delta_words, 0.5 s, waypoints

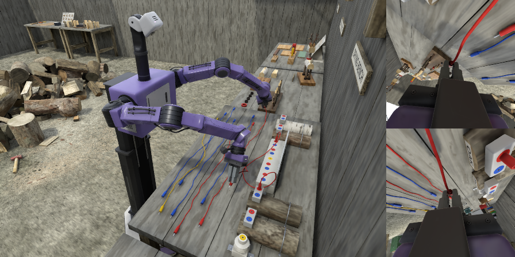R 159 776 788, -20 86 -48, 72 -20 -67, 11. L 484 766 1501, 26 82 51, -95 30 0, 11. Base. Camera 883, -1 53 85, 100 2 0

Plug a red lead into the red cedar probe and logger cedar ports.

R right 61 up 18 away 65 tipaway 13 cw 16 tipright 24 close 11 L up 35 near 71 tipnear 26 ccw 22 tipright 13 close 11 B500500500
